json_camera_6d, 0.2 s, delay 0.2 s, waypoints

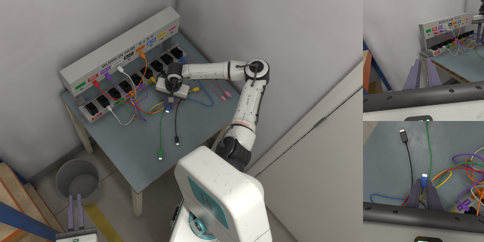R -54 -68 1558, -12 44 89, -96 -28 1, 16. L -375 275 1249, -20 -83 52, 97 -11 20, 16. Base. Camera 2254, 10 -39 -91
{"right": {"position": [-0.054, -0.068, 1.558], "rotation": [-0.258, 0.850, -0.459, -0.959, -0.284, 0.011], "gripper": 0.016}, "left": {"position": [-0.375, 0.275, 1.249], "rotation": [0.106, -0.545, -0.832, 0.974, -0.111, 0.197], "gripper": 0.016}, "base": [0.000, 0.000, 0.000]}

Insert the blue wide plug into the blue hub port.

{"right": {"position": [-0.035, -0.121, 1.485], "rotation": [-0.681, 0.588, -0.437, -0.713, -0.670, 0.209], "gripper": 0.000}, "left": {"position": [-0.375, 0.275, 1.250], "rotation": [0.108, -0.546, -0.831, 0.974, -0.111, 0.200], "gripper": 0.016}, "base": [0.000, 0.000, 0.000]}
